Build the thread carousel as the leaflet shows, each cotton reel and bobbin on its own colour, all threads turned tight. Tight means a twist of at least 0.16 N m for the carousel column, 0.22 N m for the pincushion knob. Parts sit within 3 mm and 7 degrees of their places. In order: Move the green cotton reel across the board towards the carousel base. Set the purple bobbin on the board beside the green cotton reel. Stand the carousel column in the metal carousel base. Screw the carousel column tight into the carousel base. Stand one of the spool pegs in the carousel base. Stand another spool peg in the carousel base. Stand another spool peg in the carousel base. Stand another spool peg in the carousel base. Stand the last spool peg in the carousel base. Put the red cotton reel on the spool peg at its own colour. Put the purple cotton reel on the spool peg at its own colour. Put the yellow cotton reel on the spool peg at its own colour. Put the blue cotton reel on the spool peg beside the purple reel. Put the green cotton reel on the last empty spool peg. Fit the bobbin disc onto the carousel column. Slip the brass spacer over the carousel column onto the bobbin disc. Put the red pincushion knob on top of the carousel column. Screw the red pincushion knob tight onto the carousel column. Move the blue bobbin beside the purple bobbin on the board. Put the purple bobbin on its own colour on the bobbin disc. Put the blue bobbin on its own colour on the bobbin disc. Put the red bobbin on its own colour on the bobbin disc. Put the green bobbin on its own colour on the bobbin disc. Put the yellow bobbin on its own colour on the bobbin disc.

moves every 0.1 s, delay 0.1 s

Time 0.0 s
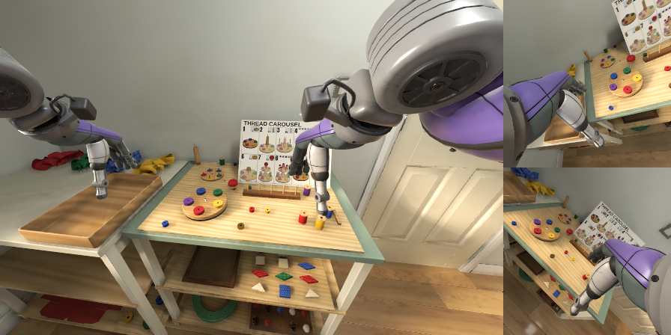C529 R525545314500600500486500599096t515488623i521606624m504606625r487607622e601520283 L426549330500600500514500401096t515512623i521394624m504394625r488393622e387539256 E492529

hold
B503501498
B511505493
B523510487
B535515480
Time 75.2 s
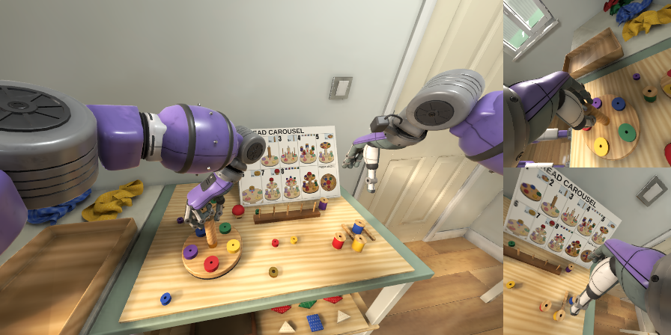C529 R570558345500600500503500600096t515488623i521606624m504606625r487607622e616531265 L472583330500600499583500556025t515474624i524435625m506433625r490457556e449516289 E492529

L500500500500474500500e530483495
L500498502501486500500
L500499501
hold
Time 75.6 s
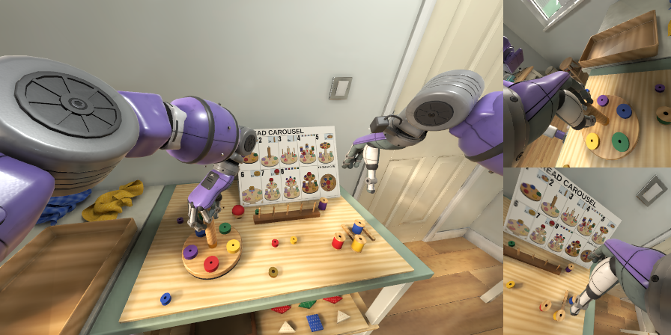C529 R570558345500600500503500600096t515488623i521606624m504606625r487607622e616531266 L472583330500600500566500575025t515474624i524435625m506433625r490457556e457512288 E492529

hold
Lt500501501i499504500m500504500r500503510
Li499505500m500505500
Li500505500m500505500
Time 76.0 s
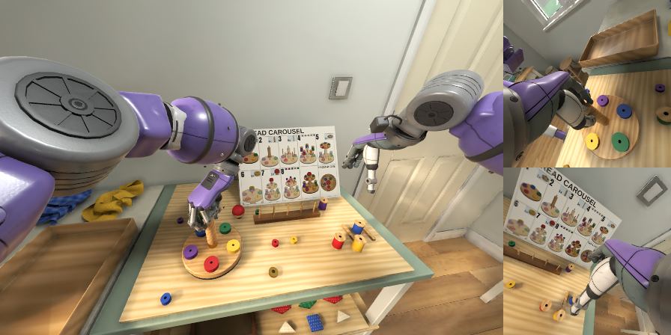C529 R570558345500600500503500600096t515488623i521606624m504606625r487607622e616531265 L471583330500600500567500575023t514475625i524438626m506435626r490460564e457512288 E492529

Lt501494499i500503499m500502499
Lt502485496i499506497m500505497r500499498
Lt502478493i498509496m499509495r500500497
L500500500500504500500i498510497m499510496r500500497
L500500499500518500500t502480494i498511497m500511496r500500497e494495499
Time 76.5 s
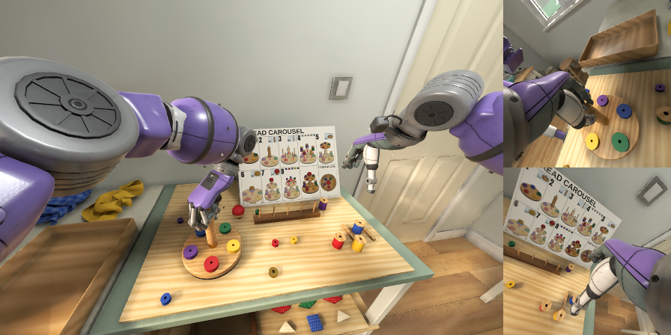C529 R570558345500600500503500600096t515488623i521606624m504606625r487607622e616531265 L472583330500600500568500573019t515472624i524439625m506436625r490460563e457512288 E492529

L500500499500534500500r500500497e482494498
L500500500500545499500t501480494m500510496r500500497
L500500500500552499500r500499497e474486494
L500500499500555500500e469490494
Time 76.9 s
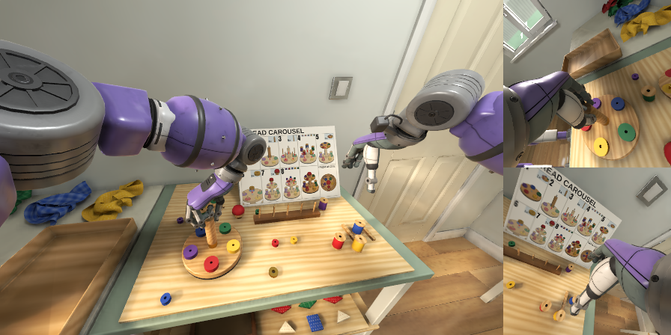C529 R570558345500600500503500600096t515488623i521606624m504606625r487607622e616531265 L472583330500600500598500522019t516472624i524440625m506437625r490460559e449508286 E492529

L500500499500555500500e460498494
L500500499500556500500t499479493r500499498e455504493
L500500499500554500500
L500500499500554500500
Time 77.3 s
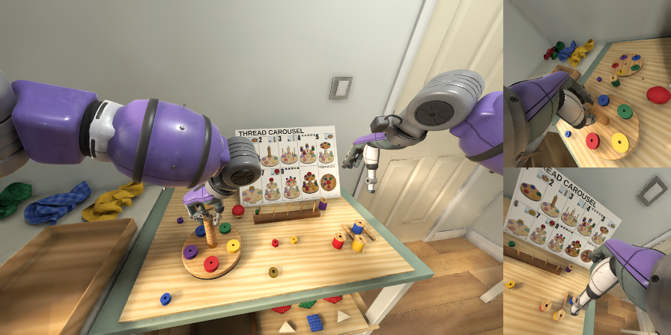C529 R570558345500600500503500600096t515488623i521606624m504606625r487607622e616531265 L472583330500600500589500454019t516472624i524439625m506437625r490458557e436507284 E492529

L500500499500556499500r500499499
L499500499500556499500e452501477
L499500499500556499500t499480494
L499500498500555500500e459507475
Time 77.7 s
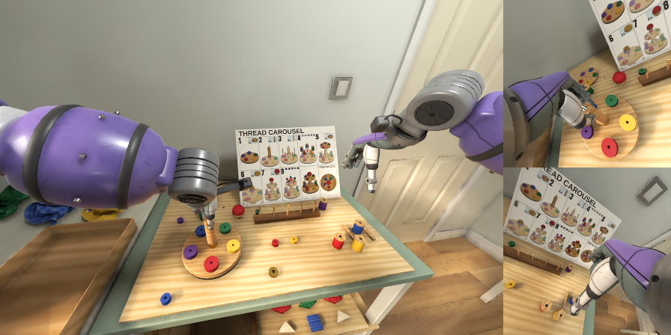C529 R570558345500600500503500600096t515488623i521606624m504606625r487607622e616531265 L472583330500600500518500402019t516472624i524439625m506437625r490457556e413508274 E492529

L498500498500552500500
L498500499499546499500
L498500499499540499500
L498500500500537499500
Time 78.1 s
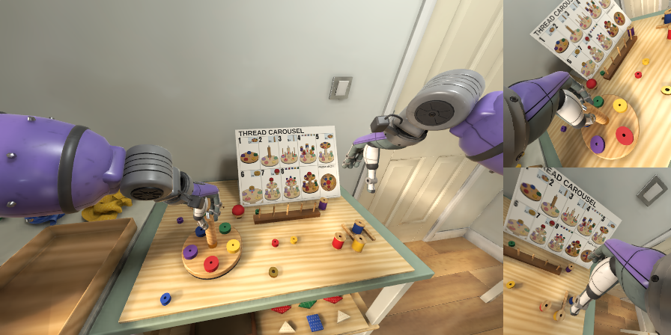C529 R570557345500600500503500600096t515488623i521606624m504606625r487607622e616531265 L472583330499600499452499412019t515471624i524439626m506436625r490457556e402511267 E492529

L498500500500536499500
L498500501500535499500e489537502
Re501500500 L498500501500538500500t499481494e493550507
L497500501499544500500e504550513
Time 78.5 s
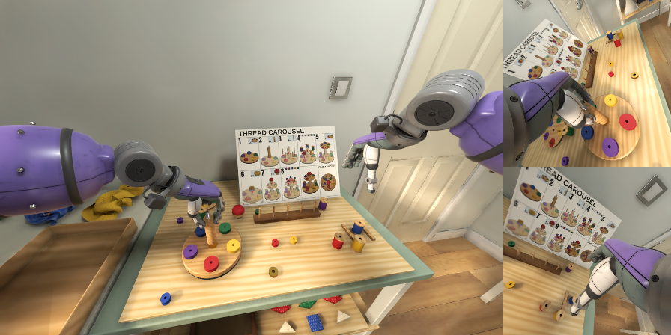C529 R570557345500600500503500600096t515488623i521606624m504606625r487607622e616531265 L472583330500600500418500443019t515471624i524439626m506436625r490457556e399520267 E492529

L498500501499548500500
L498500501499543499500
L498500501499534499500
L499500501499520499500
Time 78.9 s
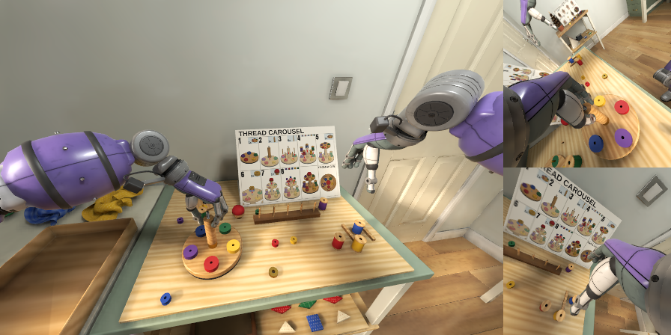C529 R570558345500600500503500600096t515488623i521606624m504606625r487607622e616531265 L472583330500600500400500508019t515471624i524439626m506436625r490457556e405536276 E492529

hold
hold
hold
L499500501500513501500t498477492i497513495m500512495
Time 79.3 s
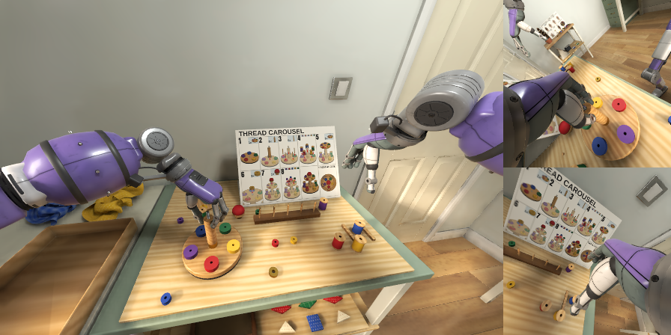C529 R570558345500600500503500600096t515488623i521606624m504606625r487607622e616531265 L472583330501600500401501514019t515471624i524439626m506436625r490457556e407537277 E492529

L499500501500526500500t500470488i497517493m499516493
L500500501500532500500t500469487i497518493e528499517
L500500501500532500500
L500500501499532500500t497469487
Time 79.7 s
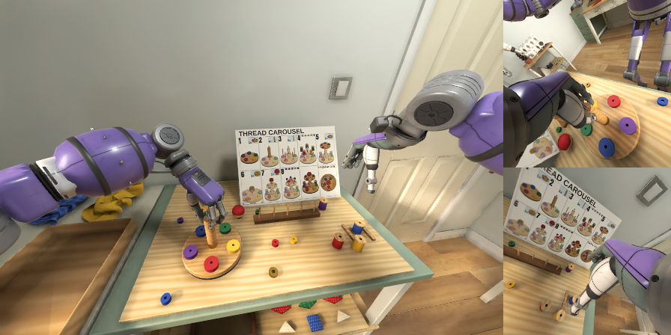C529 R570558345500600500503500600096t515488623i521606624m504606625r487607622e616531265 L472583330501600500414500552016t518470624i525439625m505438625r490457556e417537283 E492529

L500500501499533501500i495518492
L500500500500534501500t494470487
L500500500500532500500
L501499501500521500500
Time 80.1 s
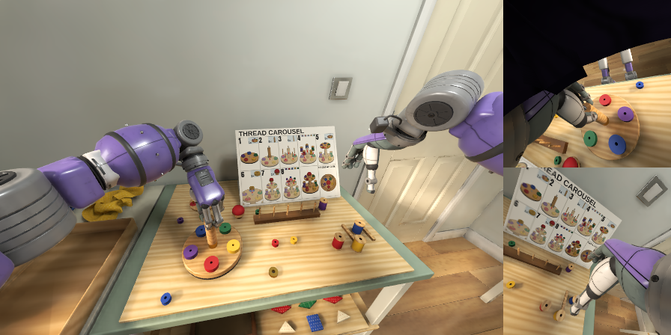C529 R570558345500600500503500600096t515488623i521606624m504606625r487607622e616531266 L471583330500600500443500582016t520469624i523439625m504438625r490457556e427537288 E492529

Lt490471488m501516493
hold
Lt489471487i498516494m501517492
Lt496479492i499512495m500513494
L503500501500500500500t497492498i500504499m500505499
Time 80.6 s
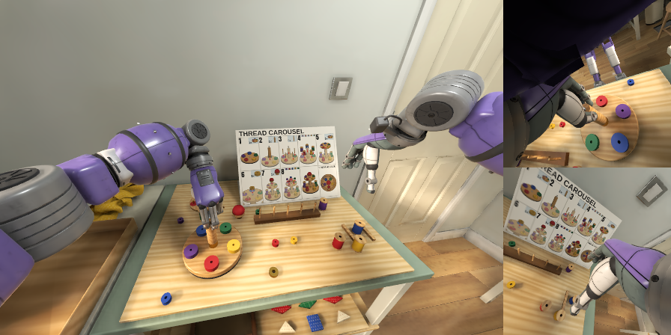C528 R570558345500600500503500600096t515488623i521606624m504606625r487607622e617531266 L471583330500600500453500588015t520469624i522441625m506437625r490457556e432537289 E492529

L502500501500499500500t500501500i500499500m499500500
L502500502500497500500i499498500m499499500e499496499
L502500502500494500500t499501500i499498500m499498500
L501499501499488500500t498502500i499499500m500498500
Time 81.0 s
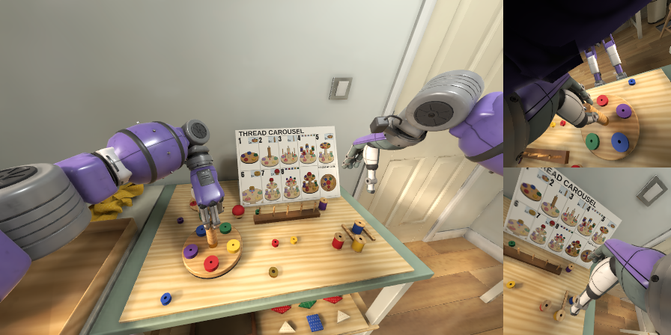C529 R570558345500600500503500600096t515488623i521606624m504606625r487607622e616531265 L472583330500600500449500586021t522471624i523437625m505435626r490457556e431536289 E492529

L501500501499480500500t498502499i499499499m500498499
L500500501500470500500t499502499
L500500501500464500500e463501484
L499499500500466499500t495501501i501498500m501500500r500503510
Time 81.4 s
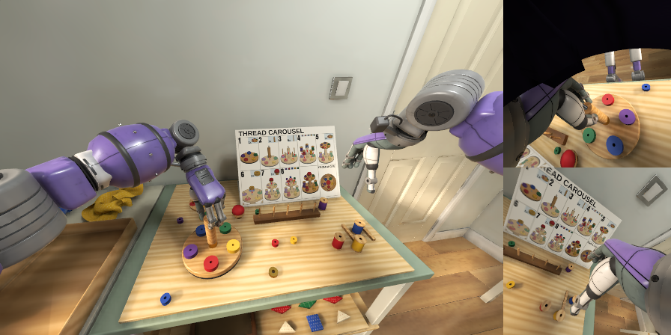C529 R570558345500600500503500600096t515488623i521606624m504606625r487607622e616531265 L472583330499600500420500560025t520474623i522434625m505433625r490457556e421537285 E492529

L499499500500472499500t495494500i501502500m501503499r500503509
L500500500500484499500t497485497i500506499m501507498r500501504
Lt501480494i499510498m500510497r500499497
Lt501487496i500506498m500506498r500500497
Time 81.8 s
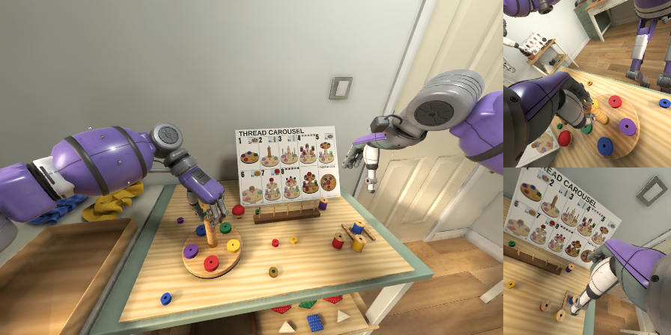C529 R570558345500600500503500600096t515488623i521606624m504606625r487607622e617531265 L472583330500600500407500537020t516471624i523435625m506435624r490459562e413537281 E492529

Lt501491498i500505499m500505499r500500497
Lt501490498r500499497
Lt502479493i498510497m500510496
L500500500500502500500t504468487i498516495m499515494r500499498
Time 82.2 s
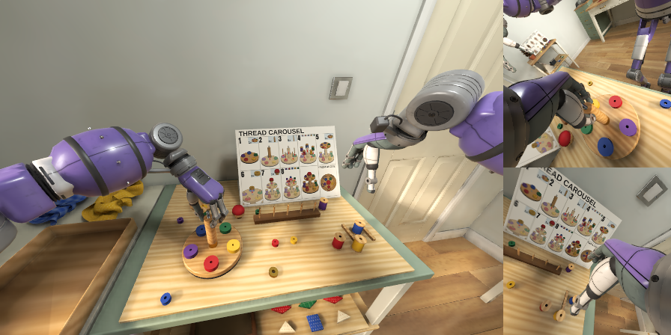C529 R570558345500600500503500600096t515488623i521606624m504606625r487607622e616531265 L472583330500600500407500537020t516471624i524436625m506436625r490459558e413537281 E492529

L500500500500510500500t504468486m499515493r500499498
L501500500500520500500t504468486i498517494m499516493
L501500500500525500500r500499499
L501500499500526500500t501469486e525496511
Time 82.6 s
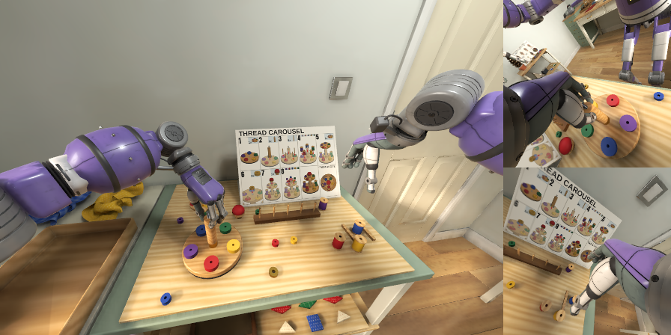C529 R570558345500600500503500600096t515488623i521606624m504606625r487607622e616531265 L472583331501600500419501558017t520469624i525436625m505438624r490457556e420538284 E492529

L500500499500526501500
L500500499500526501500
L500500499500527501500t495469487i496517494m501513494
L499500499500525501500
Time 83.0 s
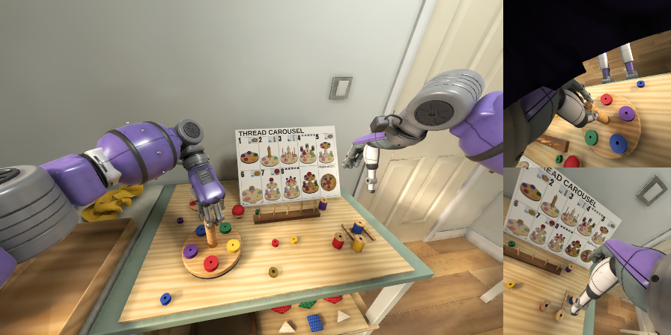C529 R570557345500600500503500600096t515488623i521606624m504606625r487607622e616531265 L472583331501600500441501581015t524468623i525437625m504439624r490457556e428536288 E492529

L499500499500516501500t491470487
L499500499t489471487i498518493
hold
Lt488471487
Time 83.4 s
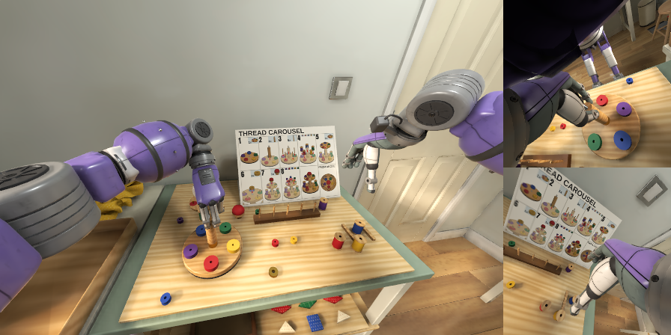C529 R570557345500600500503500600096t515488623i521606624m504606625r487607622e616531265 L472583330500600500457500590014t524467623i523438625m504438624r490457556e435536290 E492529

hold
Ri499500500m500493500r500499500 Lt488471487i498515495m501515493
Ri497500500m500467494r500480501
Ri495500500m501445473r501448487
Rm502451457r502439457 Lt487471487
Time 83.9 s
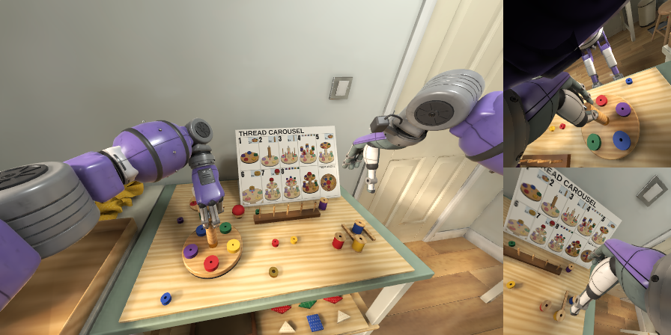C529 R570557345500600500503500600091t515488623i519606624m504582622r488592623e617531265 L472583330500600500457500590014t523467623i524439625m504438624r490457556e434536290 E492529

Ri497500500m502475462r502461448
Rm501493480r502488463 Lt486471486
Rm500498493r501498488
Rm500499495r500500495 Lt485471486
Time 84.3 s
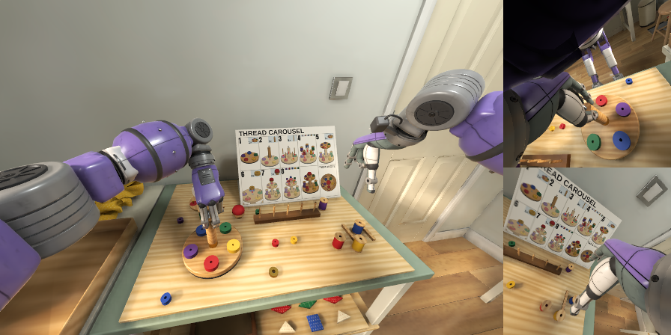C529 R570557345500600500503500600072t515488623i515605624m506544579r490540569e617531265 L472583330500600500457500590014t523468623i524439625m504437624r490457556e434536290 E492529

Rt500502501i500493502m500500496 Lt491477491i498510497m501512495
R498501501t500508501i500488501 Lt495492498i499503499m501504499
R495503501t500512501i500485501 Lt500501500i500499500m500499500
R491505502500499500500t500513501i500489500 Lt500501500i500499500
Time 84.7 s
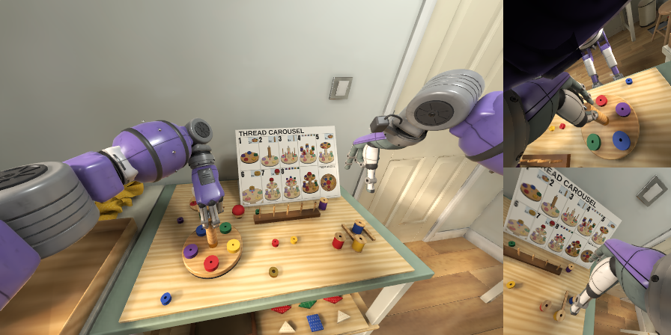C529 R569558345500600500503500600062t515492624i515595626m506544574r490540566e616531266 L472583330500600500457500590016t523469624i525438625m504437625r490457556e434536290 E492529

R486507503i500489500 Lt499501500i500498500m500499500
R481509504500498500500i500488500 Lt499502500i500498500m500498500
R478511505t500503498i500489500 Lt497506500i500494500m500494500r500501501
R475512506500498500500t500508499i500488500 Lt494513500i499488500m501489500r500501505
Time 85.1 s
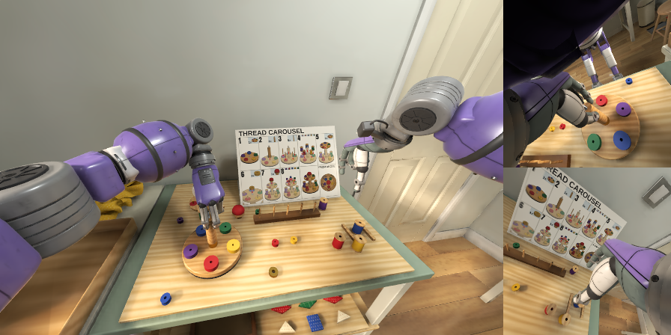C529 R562561346500600500500500600043t515504625i515579626m506544574r490540566e613532270 L472583330500600500457500590022t523472624i525435625m504434625r490457556e435536290 E492529

R474512506t500511500i500488500 Lt493512500r500501505
R474512505500498501500t500512500i500488500 Lt495506500m501495500r500501506
R474512505t500511500i500494500 L500499500r500501505
R474512506500498500500t500510500i500496500 L500496500500496500500m501500500r500501504
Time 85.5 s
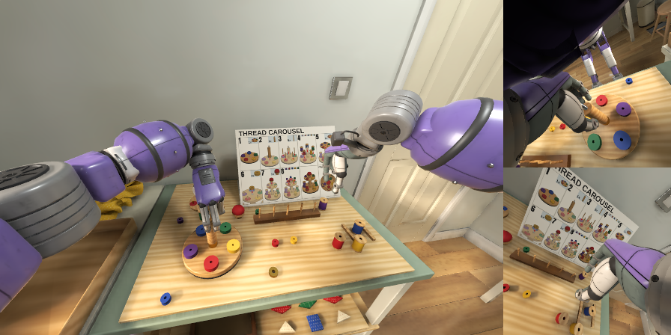C529 R552566348500600500498500600023t515516624i515565626m506544574r490540566e609533277 L472583330500600500457500591044t516483624i524424625m505424625r490459563e435536290 E492529

R474511506t500510500 L500490500500490500500
R474511505500498500500e486500514 L499482500500480500500t499500500e480490494
R474512505t501509498i502488497m500500499r500500499 L499474500500472500500e472487490
R474511506501498500500t500501500i500499500m500500501r501500500 L493466499500468500500e465485486
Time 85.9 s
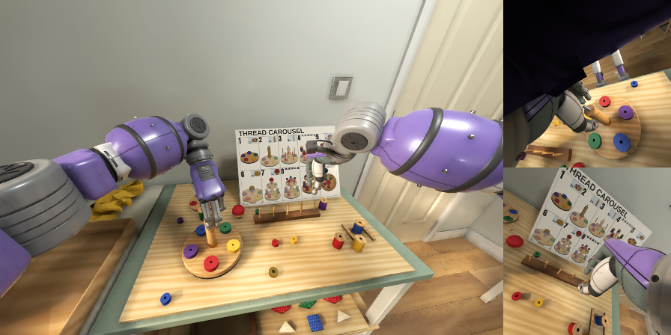C529 R542570351500600499496501600012t515527625i515563626m506544574r490540566e604534282 L472579330500600500444500583044t516483624i524424625m506424625r490460566e431534288 E492529

R474512506t500502499i500499499m500500501r501500500 L486463498499467499500e461485482
R473511506501498500500t500513497i501491496m500500498r500500498 L473467496500466499500e454485476
R474511505500498500500t499502501i499503501m500500499r499500500 L461476494500467499500
R474512505500498500500i499507502 L454484493500467499500
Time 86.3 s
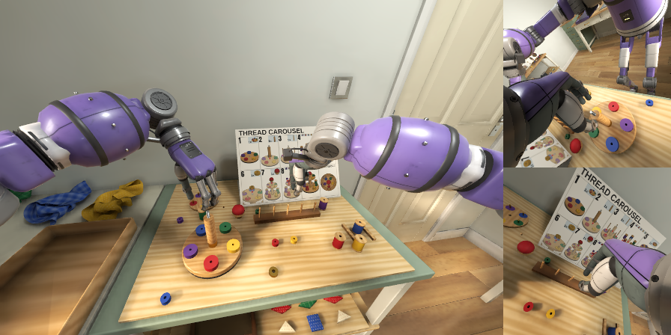C529 R531575353500600500493500600001t516533623i516555623m506544574r491540565e597535289 L466565330500600500413500548044t515483624i524424625m506424625r490460566e414528281 E492529

R474513505m500500501r500500501 L452490493499468500500
R474512506500498501500t500498500 L452492493499468500500e460498459
R475512506 L452494493500468500500e464497458
R475513505501498500500 L451496493500467500500e468498457
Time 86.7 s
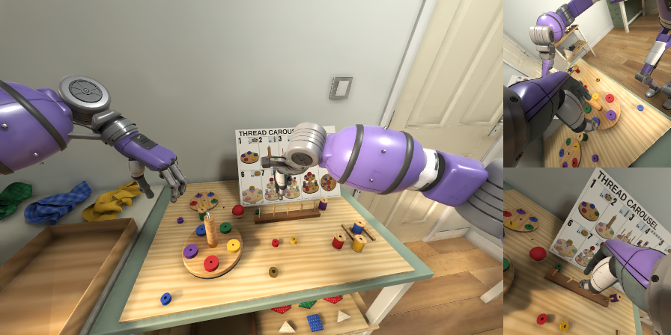C529 R520580356500600500491500600006t515532625i516562625m506544574r490540566e589537294 L447559327500600499400500503044t515483624i524424625m506424625r490460566e395527266 E492529

R476514505501498500500 L452497493500468500500
R478515505500498500500 L452497493500468500500
R482515504 L452497493500468500500
R489515502500499500500 L452499492500468500500
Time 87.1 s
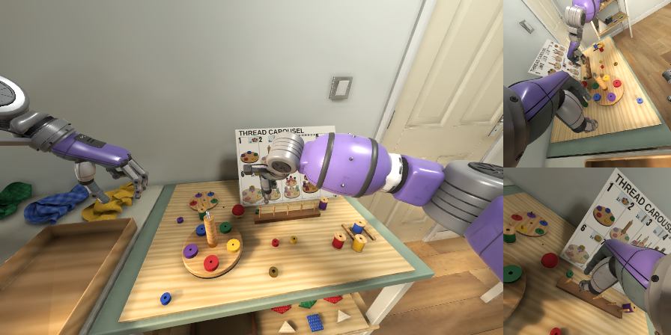C529 R509587358500600500488500599006t515531624i516562625m506544574r490540566e579541299 L423557323500600500413500450044t515483624i524424625m506424625r490460566e381527244 E492529

R495514501500498500500 L454500492500468500500
R499511500 L459499494500467501500e491499469
R500507500 L466499495500469501500
L476500496500477500500
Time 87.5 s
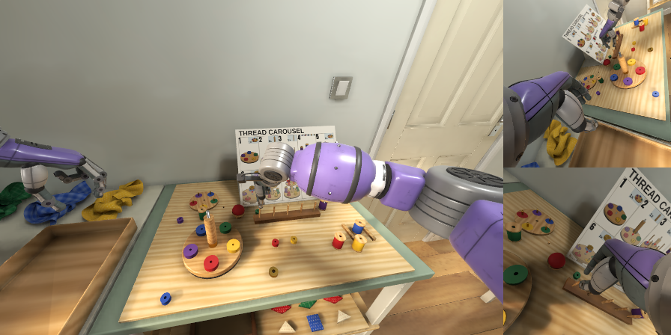C529 R507592358500600500486500599006t515531624i516562625m506544574r490540566e578543299 L405557321500600500446500416044t515483624i524424625m506424625r490460566e377528231 E492529

L484501498500485500500
L492500500500492500500
hold
hold
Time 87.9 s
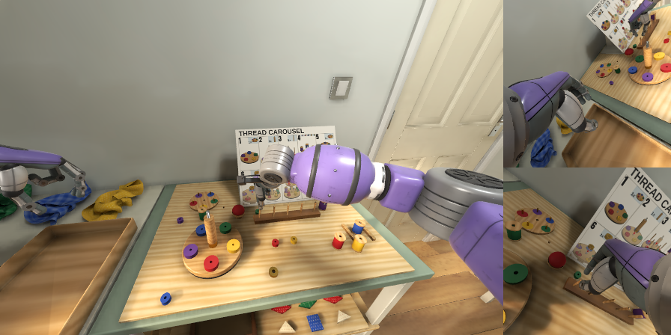C529 R507593358500600500486500599006t515531624i516562625m506544574r490540566e578543299 L399557320501600500463500407044t515483624i524424625m506424625r490460566e376528228 E492529

hold
R500505500
R501510500501499500500
R501514500
R501514500
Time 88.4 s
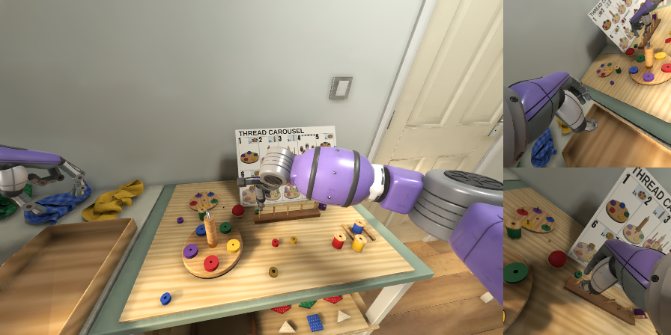C529 R507595359500600500485500599006t515531624i516562625m506544574r490540566e578545299 L399557320500600500463500407044t515483624i524424625m506424625r490460566e376528228 E492529

R500511500
R500506500
R500503500
hold
